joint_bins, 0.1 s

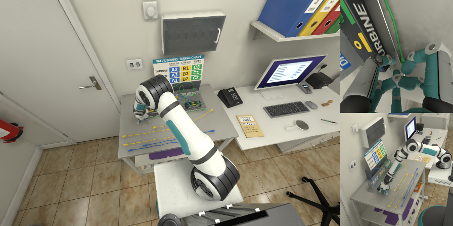R joints -29 57 92 129 -15 150, 651 273 862, 41 -1 -91, -27 95 -13, 27, tips 0 -17 146, 26 -8 108, 16 21 108, -12 17 146, 20 7 93. Torso joints 795. Base. Camera 16 175 1731, 58 -12 -81, -20 -98 0

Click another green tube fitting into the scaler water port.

127 126 132 119 129 138 44 128 128 128 128 128 128 128 128 128 128 128 128 128 128 128 128 128 128 128
